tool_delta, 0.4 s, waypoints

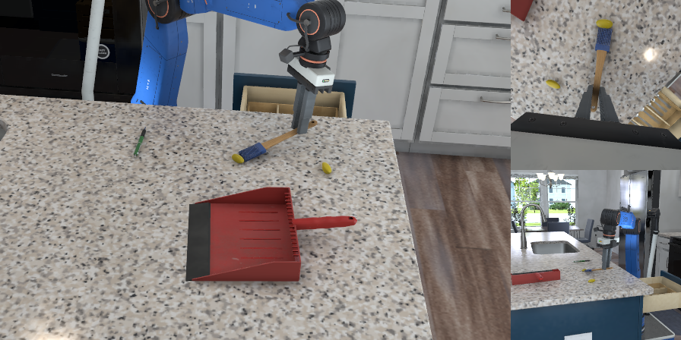R 148 878 1511, -10 99 -5, -46 0 89, 16. Camera 1849, 3 56 83, 100 -5 0

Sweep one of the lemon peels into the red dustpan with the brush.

R593514510500501500484
